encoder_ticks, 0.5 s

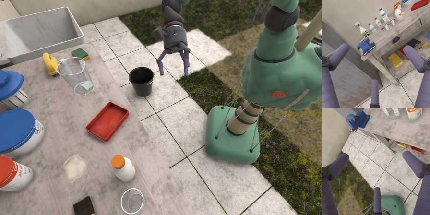R joints 66 3 15 103 66 61 58, 400 -542 229, 82 30 -49, 25 -96 -16, 102. L joints 20 8 33 114 94 65 9, 501 93 233, 53 -84 -7, -84 -52 -13, 102. Torso joints 255. Camera 806 -504 604, -55 -14 -82, -24 97 0
2803,2080,2220,3221,2795,2741,2706,102,2274,2140,2419,3341,3118,2786,2145,102,255

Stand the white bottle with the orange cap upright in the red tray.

2587,2192,2127,3057,2435,2507,3081,102,2274,2140,2419,3341,3117,2786,2146,102,255
